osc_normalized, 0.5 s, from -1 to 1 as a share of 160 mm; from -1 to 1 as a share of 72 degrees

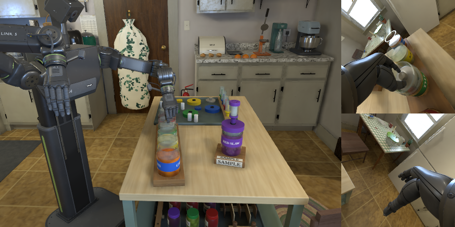R 478 -308 1185, 0 0 -100, 79 -62 0, 81, tips 13 -10 103, 18 89 104, 3 90 105, -11 90 102, -24 88 86. L 544 115 985, 0 0 -100, -70 72 0, 15, tips 13 -20 104, 13 -58 106, 5 -37 58, -8 -34 51, -18 -33 47. Base. Camera 1117 -711 1447, -51 76 -39, 84 55 -2

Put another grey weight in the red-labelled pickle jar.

[0.000, -0.002, -0.001, 0.000, 0.000, 0.000, -1.00, 0.000, 0.000, 0.000, 0.000, 0.000, 0.000, 0.000, 0.000, 0.000, 0.000, 0.000, 0.000, 0.000, 0.000, 0.000, -0.020, 0.173, 0.269, 0.000, 0.000, 0.004, 0.45, 0.001, 0.033, 0.000, -0.006, -0.036, -0.004, 0.000, 0.001, 0.009, -0.001, 0.000, 0.015, 0.005, 0.006, 0.006, 0.000, 0.000, 0.000]
